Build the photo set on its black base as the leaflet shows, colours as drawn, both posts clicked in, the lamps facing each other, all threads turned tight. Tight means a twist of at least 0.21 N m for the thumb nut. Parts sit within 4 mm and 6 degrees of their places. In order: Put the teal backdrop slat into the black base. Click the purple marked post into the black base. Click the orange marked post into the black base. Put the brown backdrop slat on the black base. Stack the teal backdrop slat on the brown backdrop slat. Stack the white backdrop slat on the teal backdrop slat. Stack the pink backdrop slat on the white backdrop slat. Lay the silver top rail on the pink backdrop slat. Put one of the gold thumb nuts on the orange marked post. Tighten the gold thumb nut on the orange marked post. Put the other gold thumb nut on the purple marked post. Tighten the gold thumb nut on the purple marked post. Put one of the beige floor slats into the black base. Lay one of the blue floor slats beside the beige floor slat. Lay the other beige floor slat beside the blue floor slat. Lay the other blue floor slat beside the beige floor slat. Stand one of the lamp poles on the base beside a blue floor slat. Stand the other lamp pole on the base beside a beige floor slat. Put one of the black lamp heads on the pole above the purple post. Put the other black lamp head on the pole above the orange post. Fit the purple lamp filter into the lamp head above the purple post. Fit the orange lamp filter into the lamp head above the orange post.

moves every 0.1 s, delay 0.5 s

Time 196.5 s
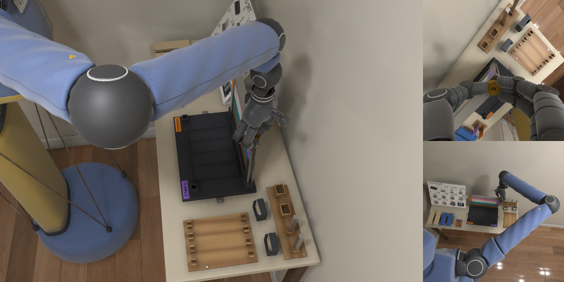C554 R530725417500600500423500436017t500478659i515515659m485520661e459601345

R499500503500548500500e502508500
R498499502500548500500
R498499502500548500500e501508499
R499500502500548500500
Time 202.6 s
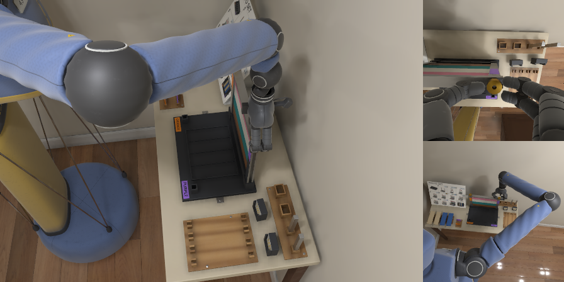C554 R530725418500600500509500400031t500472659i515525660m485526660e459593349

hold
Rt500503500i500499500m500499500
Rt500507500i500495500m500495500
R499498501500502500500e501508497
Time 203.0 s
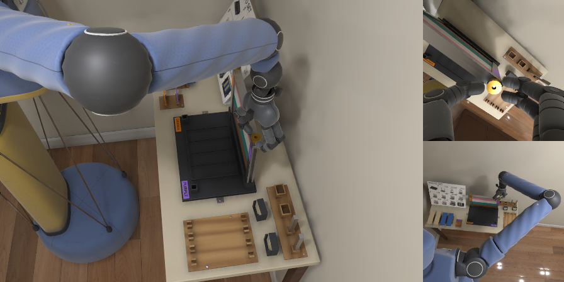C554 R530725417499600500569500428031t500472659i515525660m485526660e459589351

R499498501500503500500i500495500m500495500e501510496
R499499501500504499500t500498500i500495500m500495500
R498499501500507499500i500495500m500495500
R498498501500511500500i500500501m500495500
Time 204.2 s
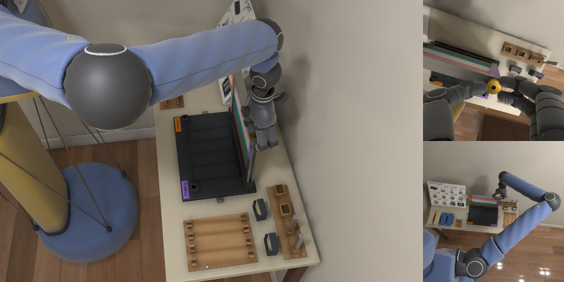C554 R530725418500600500529500404019t500477658i515519660m485519660e459594348

R499499501500548500500
R498500501500548500500e501509498
R498500501500548500500
R498500501500548500500
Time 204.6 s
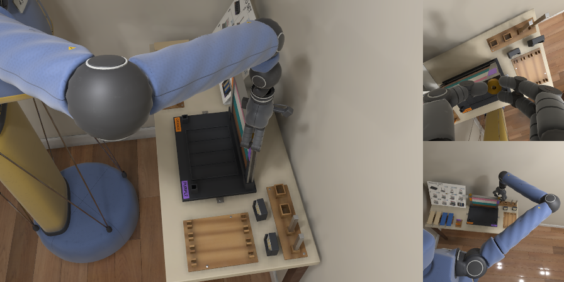C554 R530725417500600500466500406018t500478658i515519660m485519660e459598346

R499500501500549500500e501511497
R499500501500549500500
R499500502500548500500e501509498
R498500502500548500500
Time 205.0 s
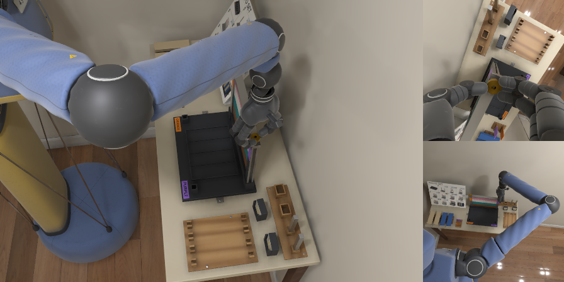C554 R530725417500600500408500461018t500478658i515519660m485518661e459601345

R498499502500548500500e500509497
R499499501500549500500
R499500501500548500500e500507498
R498500502500548499500
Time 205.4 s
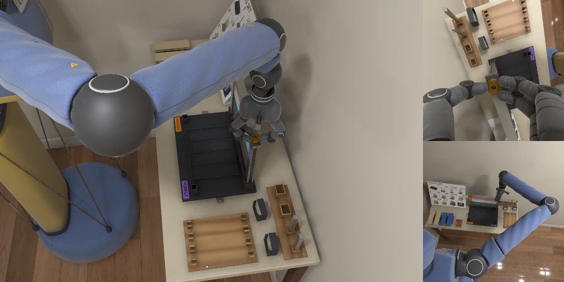C554 R530725417500600500405500533018t500478658i515519660m485518661e459605344

R498499502500548499500
R498499502501548500500e500508498
R498499502501548500500
R498499503500549500500
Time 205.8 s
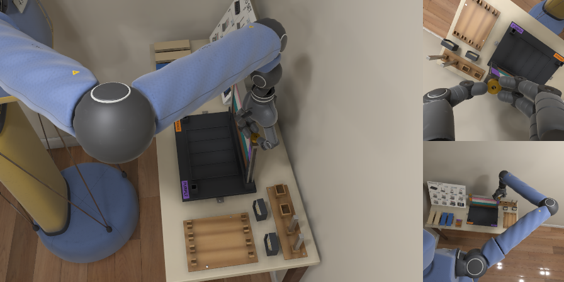C554 R530725417499600500452500587018t500478658i515519660m485518661e459608343

R498499503500548500500e502506501
R498499503500548500500
R498499503500549500500
R498499502500548500500e500507498
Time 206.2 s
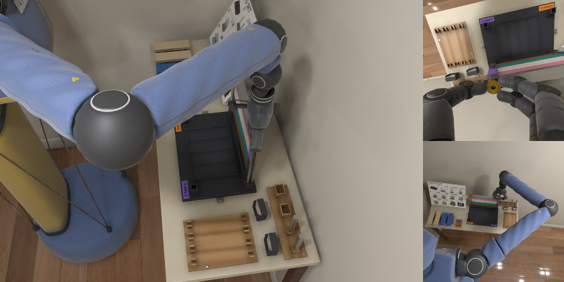C554 R530725417500600500522500598018t500477658i515518660m485518661e459611342

R498499502500548500500
R498499503500548500500e501506500
R498499502500548500500
R499499501500538500500
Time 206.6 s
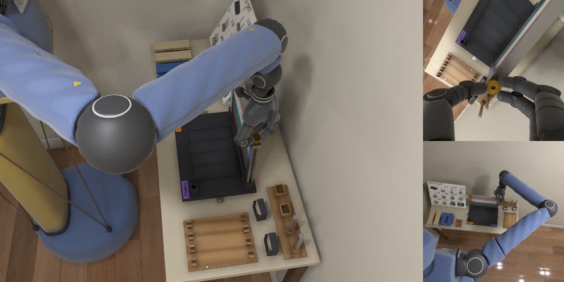C554 R530725417500600500582500558018t500477659i515518660m485518661e459613341

R499499501500519500500
hold
hold
R498499501500498500500t500510495i500491496m500491496e500495501
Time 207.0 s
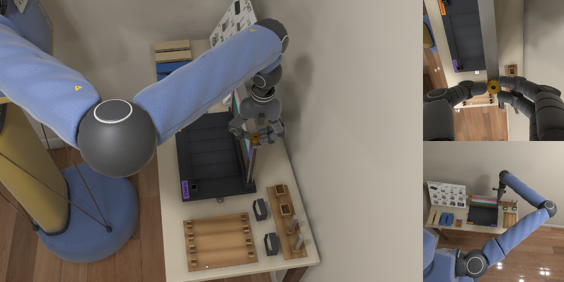C554 R530725417500600500599500488018t500477659i515518660m485518661e459615341

R498498502500494500500t500504498i500497498m500496498e500493501
R498498502500485500500t500499500i500501500m500500499
R499498502500475500500t500497500i500502500m500502500e500498500
R499499501500465500500t500496500i500504500m500503500
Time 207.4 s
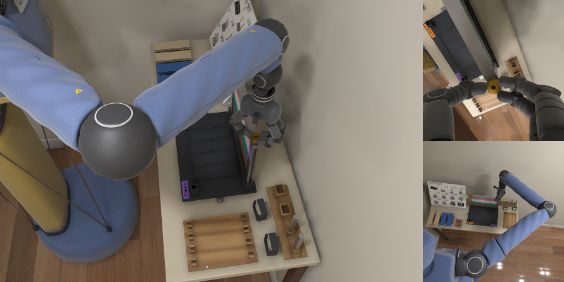C554 R530725417500600500593500463018t500477659i515518660m485518661e459617341

R498499501500457500500t500495500i500505500m500505500e501496502
R498499501500453499500t500497500i500506500m500506500
R499498501500453499500e501494503
R498499500500452500500
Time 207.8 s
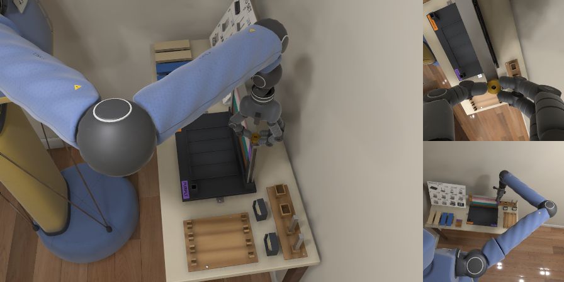C554 R530725418499600500597501478019t500477658i515518661m485519661e459615341

R499498501500452500500
R499498501499453500500e501495502
R499498501499453500500t500501500
R498498501500453500500e500495501
